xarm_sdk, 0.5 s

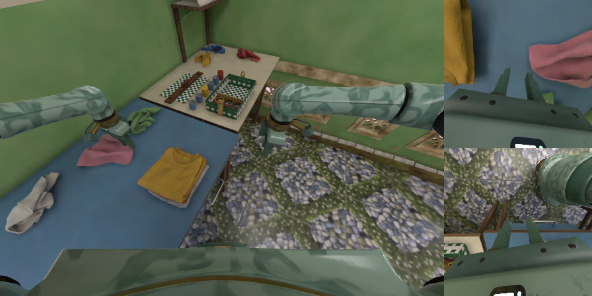R 451 -158 926, -4 7 -100, -98 18 5, 32. L 502 384 884, -4 -2 -100, 42 91 -4, 33. Base. Head 0 54. Camera 137 0 1369, 58 0 -81, 0 -100 0
right.set_servo_cartesian([450.6, -157.7, 925.6, 177.3, 3.6, -100.6])
right.set_gripper_position(248)
left.set_servo_cartesian([502.4, 383.9, 883.8, -177.8, -1.5, 155.1])
left.set_gripper_position(251)
base.move(0.0, 0.0, 0.0)
head.move(0.0, 54.4)

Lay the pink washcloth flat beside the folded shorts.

right.set_servo_cartesian([436.6, -222.3, 913.1, 178.5, 1.3, -98.3])
left.set_servo_cartesian([486.0, 422.5, 847.4, -179.6, -0.8, 175.0])
